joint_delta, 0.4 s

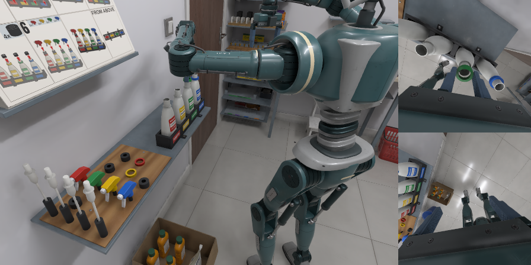R joints 113 2 -87 78 -68 98 -101, 411 69 355, 0 0 -100, 0 -100 0, 110. L joints 87 66 -80 90 88 -98 88, 473 408 215, -1 1 -100, 90 -43 -1, 37. Torso joints 479. Base. Camera -511 702 611, 78 -28 -56, -33 -94 1

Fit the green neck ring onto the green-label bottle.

L492502498500497509498492 B500500500
